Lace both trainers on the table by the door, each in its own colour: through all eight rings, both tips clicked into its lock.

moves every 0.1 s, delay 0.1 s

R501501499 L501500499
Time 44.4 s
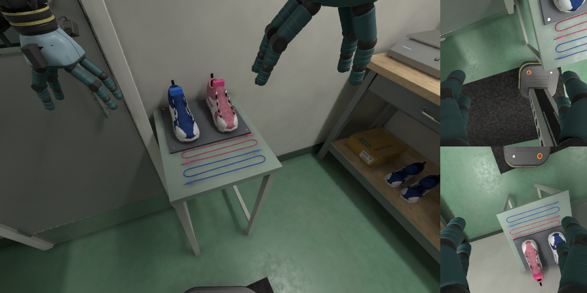C548 R536530315500600500400500499112t519434631i519566631m481566631r481434631e590495264 L431556336500600500600500501112t519566631i519434631m481434631r481566631e398515268 E499548

R501498499 L501498499
R501492498e499491501 L501492499e502491502
R502485498e499484501 L501485498e501484501
R502483498e500481501 L502482498e501480501
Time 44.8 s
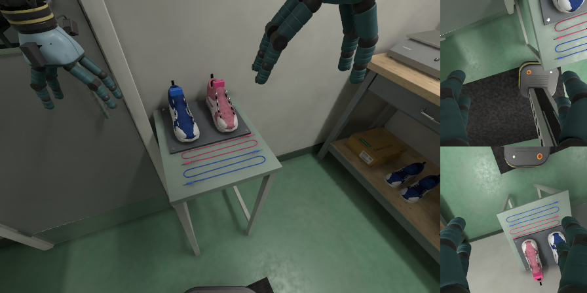C548 R536529315500600500400500499112t519434631i519566631m481566631r481434631e590494264 L431556336500600500600500501112t519566631i519434631m481434631r481566631e398515267 E499548

R502488498e499486502 L502488498e501486502
R501495499
L501499499
hold
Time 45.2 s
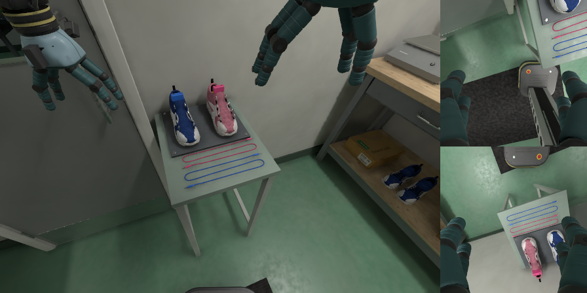C548 R536530315500600500400500499112t519434631i519566631m481566631r481434631e590495264 L431557336500600500600500501112t519566631i519434631m481434631r481566631e398516268 E499548

hold
hold
Rt500501500i500499500m500499500r500501500 L501500498500499500500t500499500i500501500m500501500r500499500
Rt500512500i500488500m500488500r500512500 L503503499500496499500t500488500i500512500m500512500r500488500
L505506499499491497500
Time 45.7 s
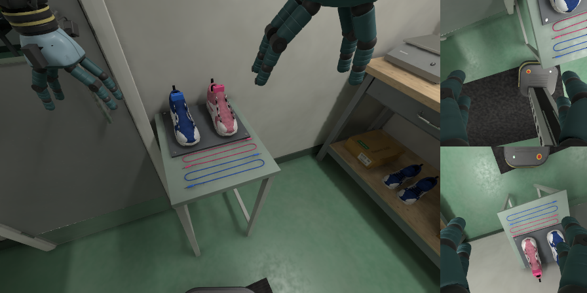C548 R536530315500600500400500499112t519435631i519565631m481565631r481435631e590495264 L431557336500600500600500502112t519565631i519435631m481435631r481565631e398516268 E499548

Rt500511500i500489500m500489500r500511500 L507509500498485495500t500489500i500511500m500511500r500489500
Rt500510499i500490499m500490499r500510499 L508510500497481494500t500489500i500511500m500511500r500489500
Rt500511500i500490500m500490500r500510500 L509511500497479494500t500489500i500511500m500511500r500489500
Rt500511500i500489500m500489500r500511500 L509512499497478493500t500489500i500511500m500511500r500489500
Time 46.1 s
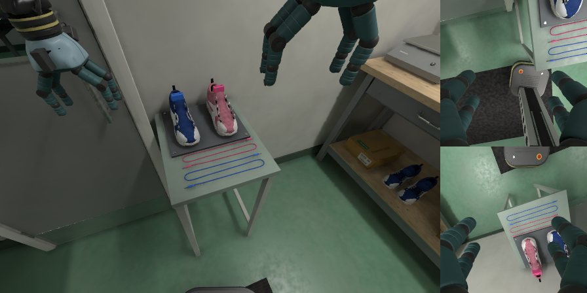C548 R536530315500600500400500499088t519448631i519552632m481552632r481448632e590495264 L433559336505600498599495517088t519552631i519447631m481447631r481553631e398516268 E499548

Rt500512500i500489500m500489500r500511500 L510512499498478493500t500489500i500511500m500511500r500489500
Rt500512500i500489500m500489500r500511500 L510512499498478493500t500489500i500511500m500511500r500489500
Rt500512500i500489500m500489500r500511500 L510512499497478493500t500489500i500511500m500511500r500489500e495510501
Rt500512500i500489500m500489500r500511500 L509512499497478493500t500488500i500511500m500511500r500489500
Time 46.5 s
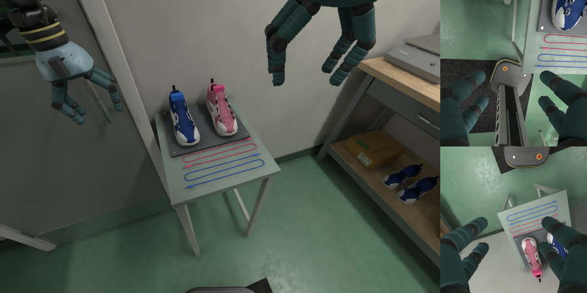C548 R536530315500600500400500499057t519465631i519538631m481538631r481462631e590495264 L437564336515599497588488545058t519536631i519462632m481462632r481538632e396519268 E499548

Rt500512500i500488500m500488500r500512500 L509513499497478493500t500488500i500512500m500512500r500488500
Rt500512500i500488500m500488500r500512500 L509512499497479493500t500487500i500512500m500512500r500488500
Rt500506500i500487500m500487500r500513500 L510512499497479493500t500494499i500513499m500513499r500487499
Rt500504500i500494500m500494500r500506500 L510512499497478493500t500495499i500506499m500506499r500494499e493511499
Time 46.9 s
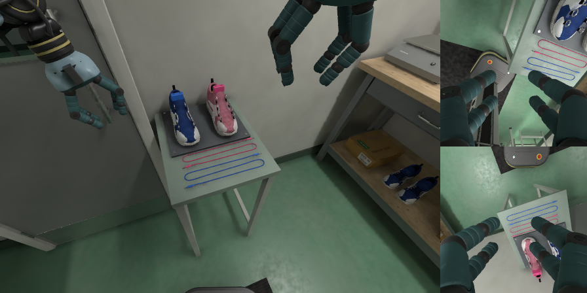C548 R536530315500600500400500499030t519479631i519525632m481525632r481475632e590495264 L440568336524597499572483567030t519521632i519475632m481475632r481525632e394522267 E499548

Ri500497499m500497499r500503499 L510513499497478494500t500499499
Rt500506499i500493498m500493498r500507498 L509512499498478493500t500493499i500508498m500508498r500492498
Rt500501500i500497500m500497500r500503500 L510512499498478493500t500499500i500503500m500503500r500497500
L510512499498478493500t500494498i500511497m500511497r500489497
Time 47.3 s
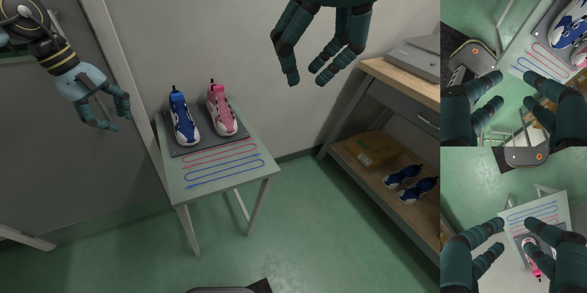C548 R536530315500600500400500499018t519484631i519518631m481518631r481482631e590495264 L443572337532595503550481585018t519516630i519482630m481482630r481518630e391526266 E499548

L510512499497478493500t500502501i500499501m500499501r500501501
Ri500501500m500501500r500499500 L510512499497479493500
L510512499497479493500
L509512499497479493500e494511496
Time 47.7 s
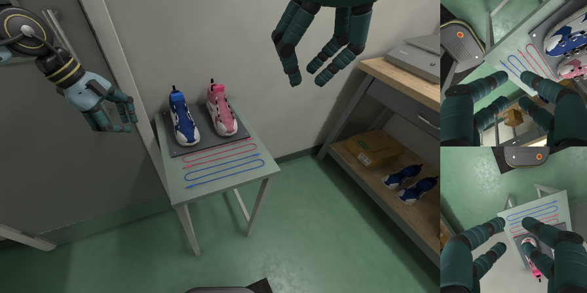C548 R536530315500600500400500499019t519482631i519518631m481518631r481482631e590495264 L446576337538592509524481595017t519517631i519484631m481484631r481516631e389528264 E499548

L508511499498481494500
L507509499498485495500
L505505499499490497500
hold
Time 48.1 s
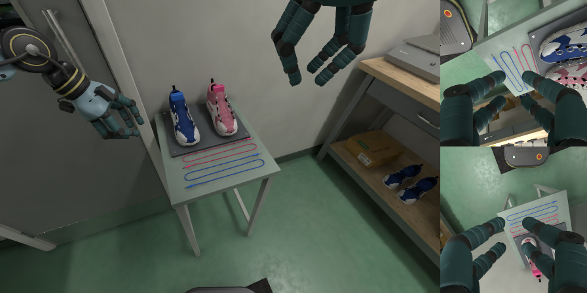C548 R536530315500600500400500499019t519482631i519518631m481518631r481482631e590495264 L449579337542590515502483598019t519518631i519483631m481483631r481518631e387531263 E499548

L502501499
hold
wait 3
R502502497 L502501497
R503502497
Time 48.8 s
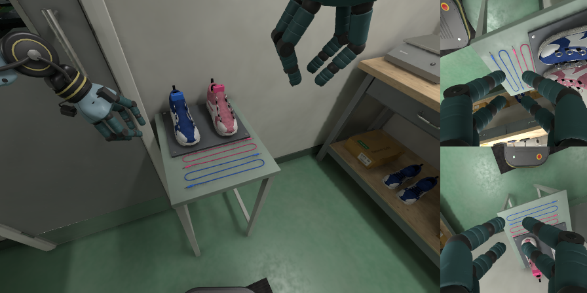C548 R536530315500600500400500499019t519482631i519518631m481518631r481482631e590495264 L449580337542589516499483599019t519518631i519482631m481482631r481518631e387531262 E499548

hold
hold
L501500499
hold
hold
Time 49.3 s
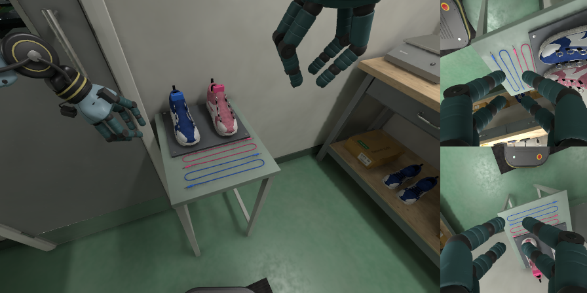C548 R536530315500600500400500499019t519482631i519518631m481518631r481482631e591495264 L450580337542589516499483599019t519518631i519482631m481482631r481518631e387531262 E499548

R501502501501500500500
R501503506504501501500
R501506514509501501500
R500508524514501502500
R500509534520501503500
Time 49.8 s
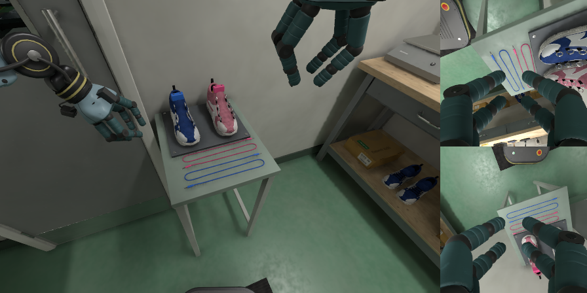C548 R536531318500600506400500500019t519482631i519518631m481518631r481482631e592495264 L450580337542589516499483599019t519518631i519482631m481482631r481518631e387531262 E499548

R499507543526500504500
R498504550531499505500
R495499554536496506500
R490492556540491506500
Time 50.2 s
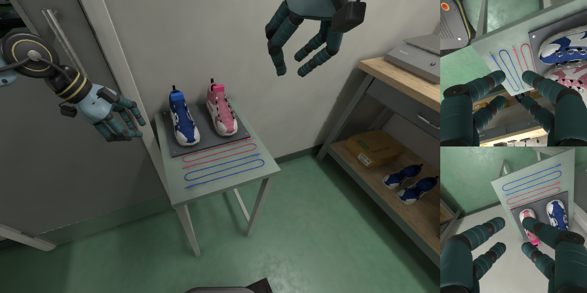C548 R535533335495593536400495499019t519482631i519518631m481518631r481482631e595497265 L450580337542589516499483599019t519518631i519482631m481482631r481518631e387531262 E499548

R483483553543485507500
R473475544546479508500e515509498
R462470529547471508500e517510497
R451466509547464508500e518512498
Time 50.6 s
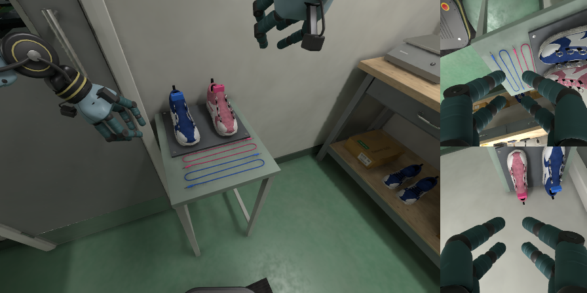C548 R527526354478563574403493477019t519482631i519518631m481518631r481482631e600500264 L450580337542589516499483599019t519518631i519482631m481482631r481518631e387531262 E499548

R444462487545457509500e520514499
R443460465542452510500e521517501
R450463448538448510500e522521503
R465474445532451509500e521526508
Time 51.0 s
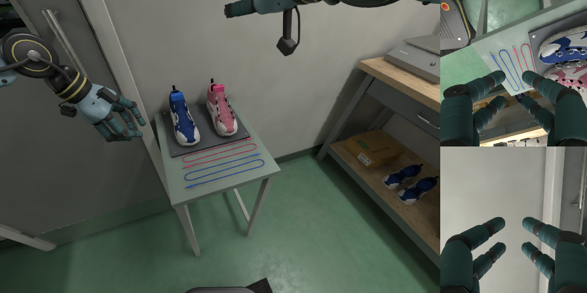C548 R507512350435518574426508433020t519482631i519518631m481518631r481482631e607505264 L450580337542589516499483599019t519518631i519482631m481482631r481518631e387532262 E499548

R483489452524457505500e519530512
R497507462517463500500e516531514
R508527470512468492500e515531513
R516545476508473484500e514531511
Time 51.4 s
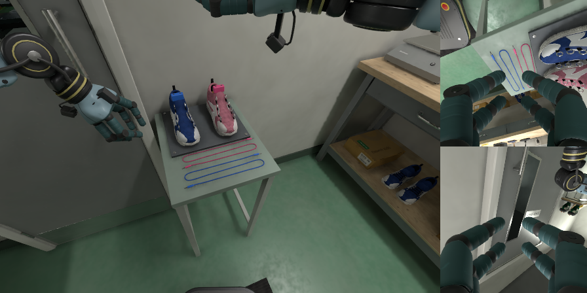C548 R500506335408498539462526411020t519482631i519518631m481518631r481482631e612513267 L450580337542589516499483599019t519518631i519482631m481482631r481518631e387532262 E499548

R525559483505478478500e513530508
R533571491502483473500e512529506
R541578499499489469500e511527504
R548581506497495466500e510525502
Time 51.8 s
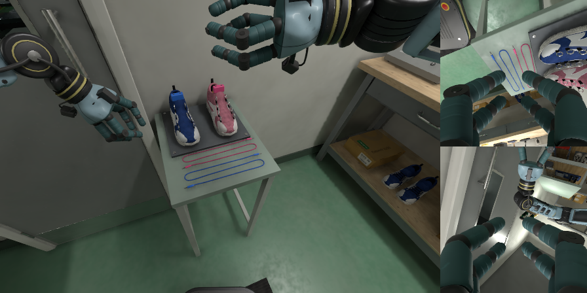C548 R508528327403521511498537407020t519482631i519518631m481518631r481482631e618526269 L450580337542589516499483599019t519518631i519482631m481482631r481518631e387531262 E499548

R555581511495500464500e509523500
R560577514494505464500e507519499
R563570515494509465500e506516498
R563561515494511468500e505514498
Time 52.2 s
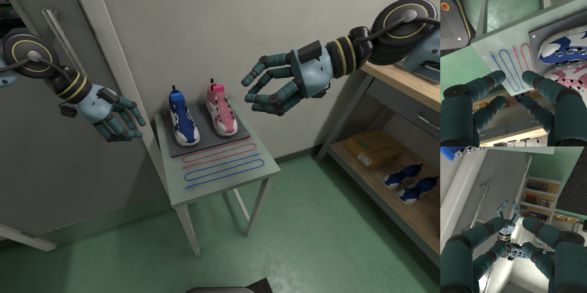C548 R527556331419559508512530405020t519482631i519518631m481518631r481482631e621534268 L449580337542589516499483599019t519518631i519482631m481482631r481518631e386532262 E499548

R560553514494512471500e504513499
R555543512495513474500e503510499
R548535509496512478500e502509500
R539525506497510483500e502506499
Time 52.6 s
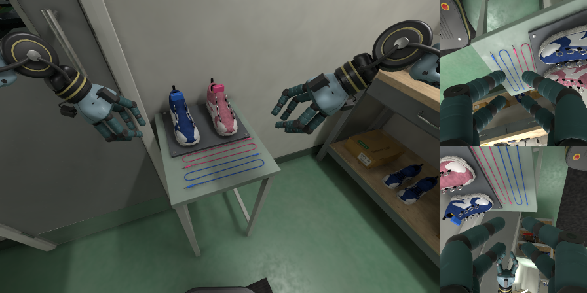C548 R547574336444582513507520402020t519482631i519518631m481518631r481482631e623539267 L449580337542589516499483599019t519518631i519482631m481482631r481518631e386531262 E499548

R528518504498507488500e501504500
R517510502499504492500
R508505500500502496500
hold
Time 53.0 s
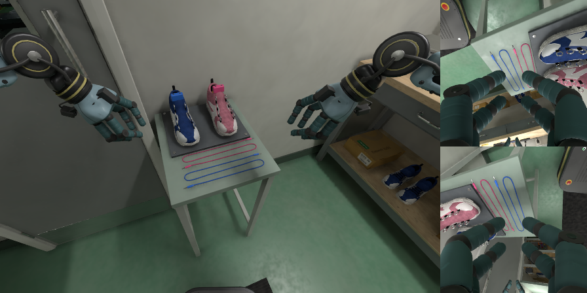C548 R557580338457589515502517402020t519482631i519518631m481518631r481482631e624540267 L449580337542589516499483599019t519518631i519482631m481482631r481518631e386532262 E499548

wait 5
R500500499
hold
hold
R500501499
hold
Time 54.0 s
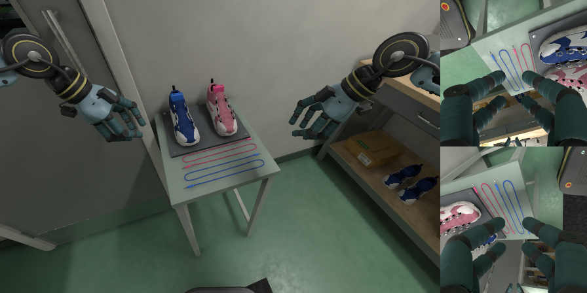C548 R557580338458589515501517402020t519482631i519518631m481518631r481482631e624540267 L449580337542589516499483599019t519518631i519482631m481482631r481518631e386532262 E499548

hold
B504496505
B512489514
B523480526
B532473536
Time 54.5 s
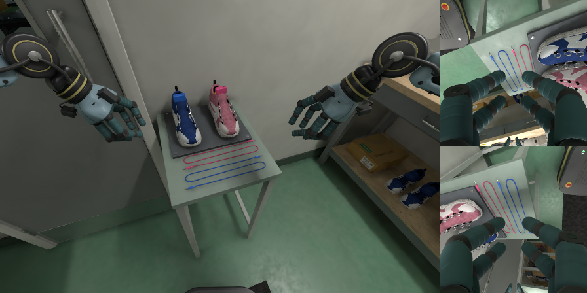C548 R557580339458589516501518402020t519482631i519518631m481518631r481482631e625540268 L450580337542589516499483598019t519518631i519482631m481482631r481518631e388531264 E499548

B539467544
B545463550
B548461553
B547461552
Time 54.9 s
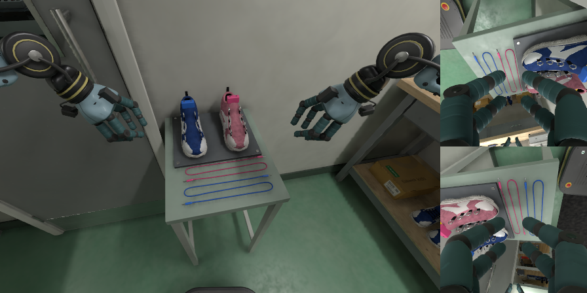C549 R559580337458589515501517402020t519482631i519518631m481518631r481482631e627540264 L451580336542589516499483599019t519518631i519482631m481482631r481518631e388531261 E499548

B544463549
B540467544
B533474536
B523481526
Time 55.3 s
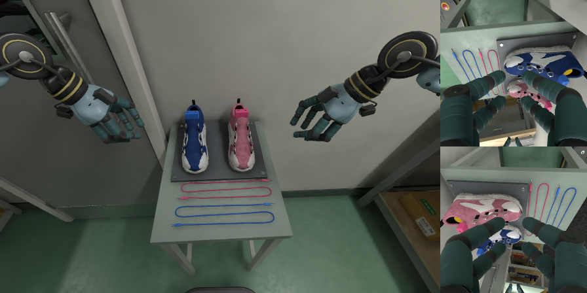C549 R556580334457589515501517401020t519482631i519518631m481518631r481482631e623539260 L449579333541590516499483599019t519518631i519482631m481482631r481518631e384531255 E499548

B512489515
hold
hold
hold
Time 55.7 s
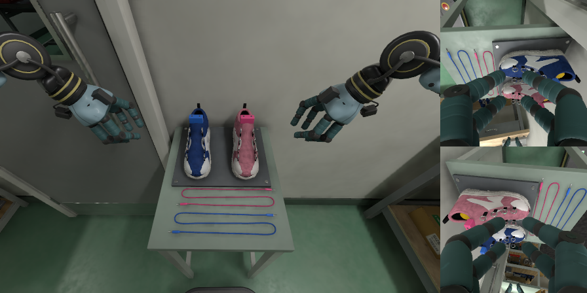C549 R557579334457589515501518402020t519482631i519518631m481518631r481482631e625539260 L449579333542589516499483598019t519518631i519482631m481482631r481518631e385531256 E499548

hold
hold
hold
hold
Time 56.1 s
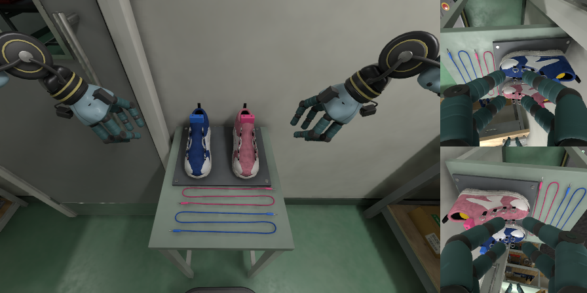C549 R557580335458589515501517402020t519482631i519518631m481518631r481482631e625539261 L450579333542589516499483599019t519518631i519482631m481482631r481518631e385531256 E499548

hold
hold
hold
hold
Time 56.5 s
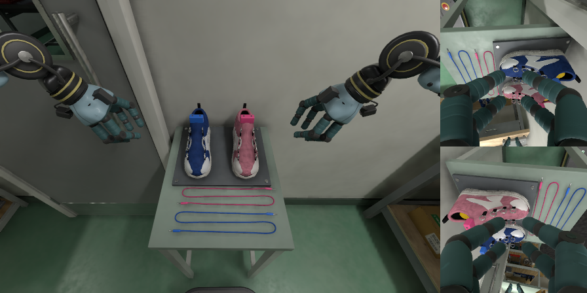C549 R557579335458589515501517402020t519482631i519518631m481518631r481482631e625539261 L450579333542589516499483599019t519518631i519482631m481482631r481518631e385531256 E499548

E500504
E501516
E502528
E503527
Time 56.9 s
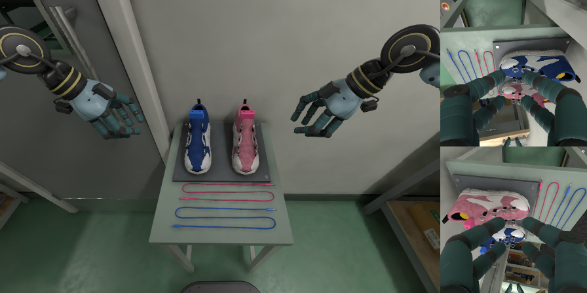C552 R557578335458589515501517402020t519482631i519518631m481518631r481482631e625538261 L450578334542589516499483599019t519518631i519482631m481482631r481518631e385530258 E500551

hold
hold
hold
hold
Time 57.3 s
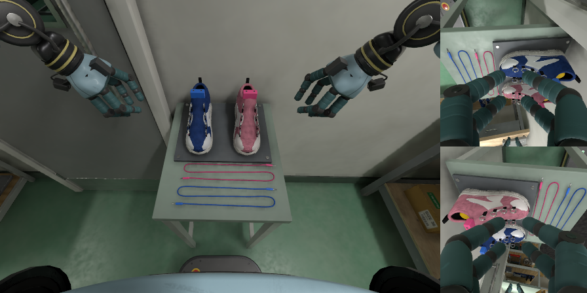C556 R558577336458589516500517402020t519482631i519518631m481518631r481482631e625537261 L451577336542589515500483599019t519518631i519482631m481482631r481518631e385529260 E500555

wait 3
B502499498
B506497494
B507497492
hold
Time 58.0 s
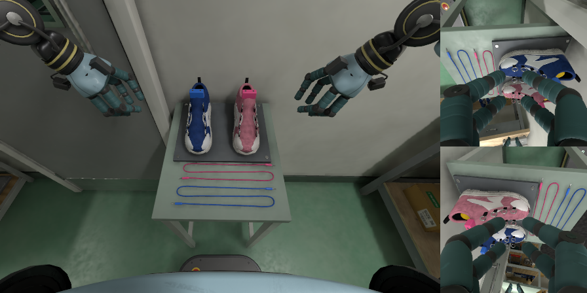C555 R558577336458589516500518402020t519482631i519518631m481518631r481482631e626537262 L451577336542589516500483598019t519518631i519482631m481482631r481518631e386529261 E500555

hold
hold
hold
hold
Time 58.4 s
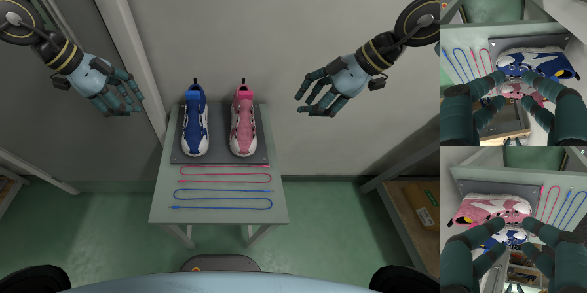C556 R558577336458589516500518402020t519482631i519518631m481518631r481482631e625537261 L451577336542589516500483599019t519518631i519482631m481482631r481518631e385529260 E500555

hold
hold
hold
hold
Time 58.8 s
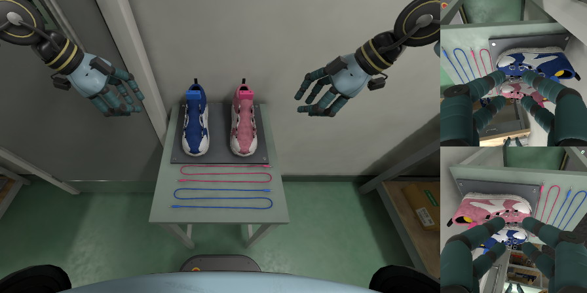C556 R558577336458589516500517402020t519482631i519518631m481518631r481482631e625537261 L451577336542589515500483599019t519518631i519482631m481482631r481518631e385529259 E500555

R500505495t500502500i500499500m500499500r500501500 L512504495499498502500
R502511494499500501500t500505498i500493498m500493498r500506498 L525509494498495504500
R504517492498500502500t500501500i500499500m500499500r500501500 L541515492497493507500
R505520491497500502500 L551517490497491508500
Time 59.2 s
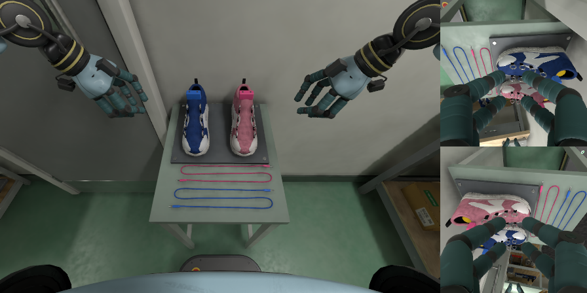C556 R558579335457589515500517401014t519485630i519515630m481515630r481484630e626538260 L456579335539591515497484599019t519518631i519482631m481482631r481518631e389526264 E500555

R505522489497500502500i500502501m500502501r500499501 L556519488496490509500e543471541
R505522489497500502500 L557519487496490509500
R505523488497500502500 L557520487496489509500
R504523489497500502500 L558520488496489509500
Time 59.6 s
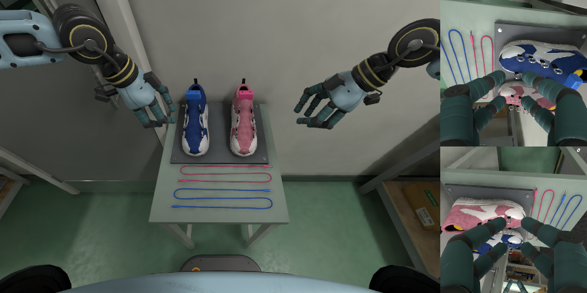C556 R560586332455589513499514401016t519484631i519517631m481517631r481483631e627541258 L472585332528595515488488599019t519518631i519482631m481482631r481518631e398518272 E500555

R504523489 L558520488496489509500
R504523489498499502500 L559519489496490509500
R504523488497500502500 L558520488496490509500
R504522489497500502500 L558520488496490508500
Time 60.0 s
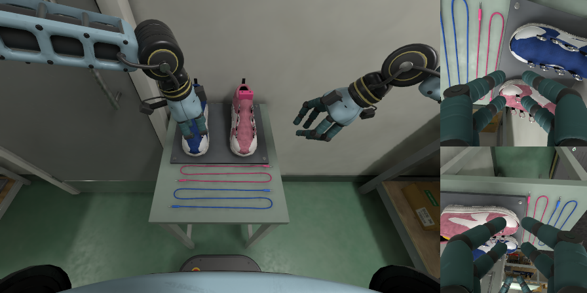C556 R561595328453588509500510401017t519484631i519517631m481517631r481484631e628544255 L495593328513598512476491597019t519518631i519482631m481482631r481518631e426511287 E500555

R504522489497500502500 L558520488496489508500
R504522489497500502500 L558520489496489508500
R503523489 L558519489496489509500
R503523488497500501500 L557520488496490509500
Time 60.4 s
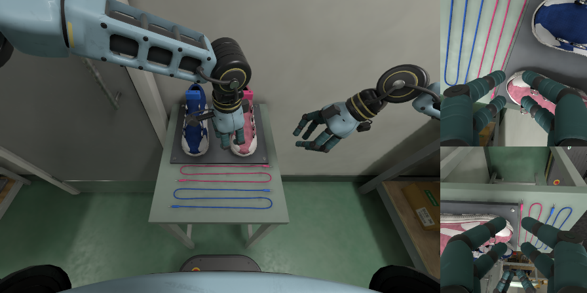C556 R563603325451587506499506400017t519484631i519517631m481517631r481484631e629546253 L515600325500600507464493593019t519518631i519482631m481482631r481518631e452515292 E500555

R504523489497500502500 L554523489497491507500e566544505
R504522488497500502500 L549527490498492506500e555556504
R503522489498500502500 L537534493e541561505
R503522489498500502500 L526538495499497501500e528560503
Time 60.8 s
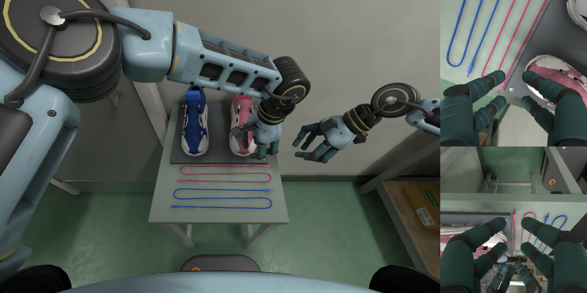C556 R564611322449586503499503400017t519484631i519517631m481517631r481484631e629548251 L533608322489599503455493589019t519518631i519482631m481482631r481518631e471530293 E500555

R502519490498500501500 L517537497500499500500e521552500
R502516492498500501500 L511531498e515544498
R501509494 L506520498
hold
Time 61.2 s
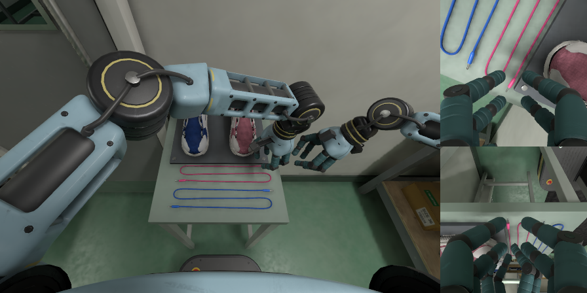C556 R565617319447585501499501400017t519484631i519517631m481517631r481484631e629549250 L540620321488599502454493589019t519518631i519482631m481482631r481518631e477543293 E500555

hold
hold
hold
hold
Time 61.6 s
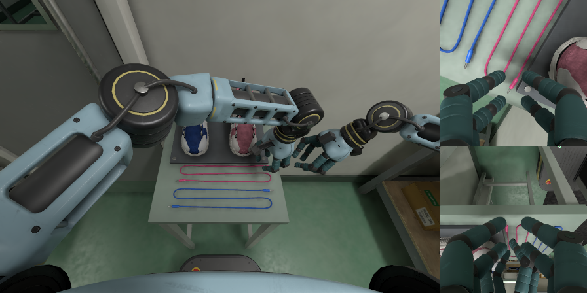C556 R565618319447585501499500400017t519484631i519517631m481517631r481484631e629549250 L540621321489599502454493588019t519518631i519482631m481482631r481518631e477544293 E500555

hold
R498500498
hold
hold
hold
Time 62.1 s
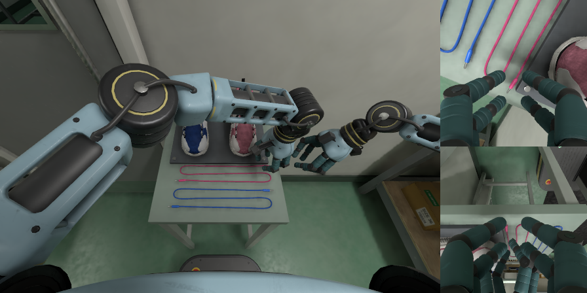C556 R565618319447585501499501400017t519484631i519517631m481517631r481484631e629549250 L540621321489599502454493588019t519518631i519482631m481482631r481518631e477544293 E500555

hold
R499507495499500498500 L496503498t500495500i500505500m500505500r500495500
R499515492499500496500 L494507497
R498524488500500494500 L492511497t500495500i500505500m500505500r500495500
R498529486500499492500 L492514497500499499500t500495500i500505500m500505500r500495500
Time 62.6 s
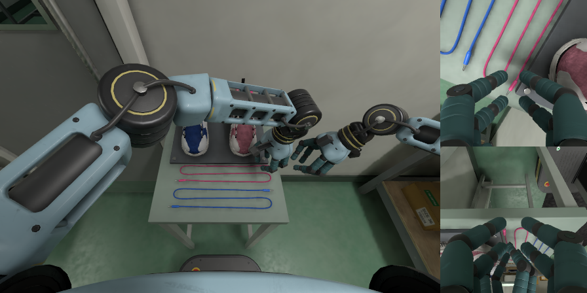C556 R565622317450587500499500400017t519484631i519517631m481517631r481484631e629550251 L539623321489599502454493588010t519513631i519487631m481487631r481513631e476544294 E500555

R496529487500499493500e496503514 L492514498t500495500i500505500m500505500r500495500e497519502
R495526490500500495500e493503520 L493514498t500495500i500505500m500505500r500495500e498520502
R493521493500500497500e493501520 L495511498500500500500t500495500i500505500m500505500r500495500e501519500
R493516496 L496510498t500496500i500505500m500505500r500495500
